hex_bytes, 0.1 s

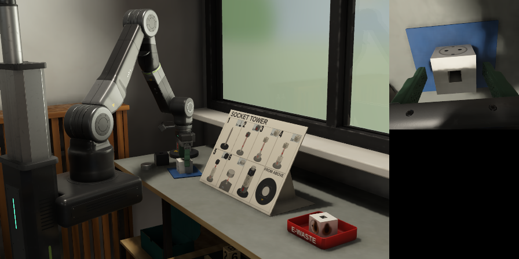R -54 525 1858, 0 100 0, -26 0 97, 80. Base. Camera 575, -1 21 98, 100 2 0

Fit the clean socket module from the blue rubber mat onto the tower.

7FC8027FF800800800A35800800800
